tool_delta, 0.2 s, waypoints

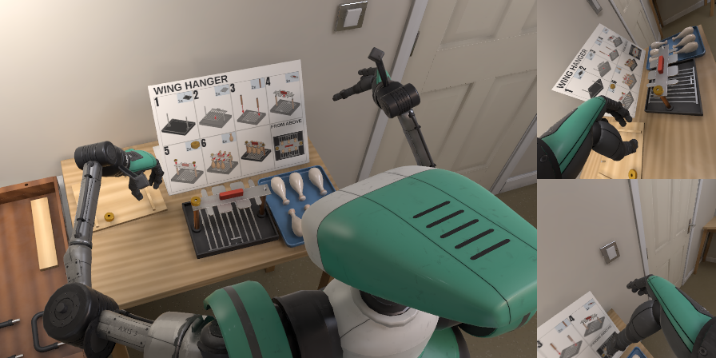R 265 827 1020, -61 64 47, 62 0 79, 96, tips 15 -12 123, 21 106 124, 4 106 125, -13 107 122, -28 104 102. L -210 1006 812, 0 100 0, -55 0 -83, 31, tips 15 -24 125, 24 -70 125, 6 -70 126, -10 -40 66, -22 -39 59. Base. Camera 1166, 6 76 65, 100 -8 0

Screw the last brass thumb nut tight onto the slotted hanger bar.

R500500500i500500500r500500500 L458520525500500479502t500501500i500499500m500499500r500500500l500500500 B500500500
